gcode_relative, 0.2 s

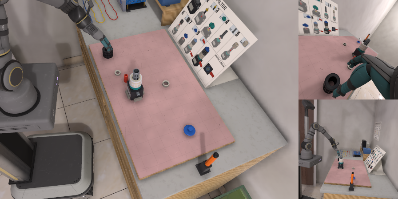R 382 255 110, 27 19 -94, 59 -81 0, 76, tips 13 -5 105, 18 83 105, 3 83 106. Camera 420 -524 856, 14 53 -84, 99 -12 9

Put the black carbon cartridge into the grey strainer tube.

G91 G1 X-0.2 Y3.4 Z-10.8 A-0.4 B0.1 C1.4 S76.1
